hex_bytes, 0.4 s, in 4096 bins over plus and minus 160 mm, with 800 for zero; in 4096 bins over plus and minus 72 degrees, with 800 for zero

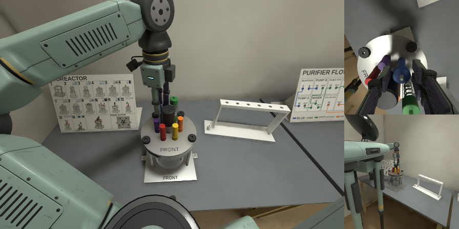R -40 276 326, 0 100 0, 29 0 96, 38. Base. Head -21 45. Camera 1351, 0 70 71, 100 0 0

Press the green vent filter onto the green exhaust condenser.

8347EF5EA800800800AF4800800800800800
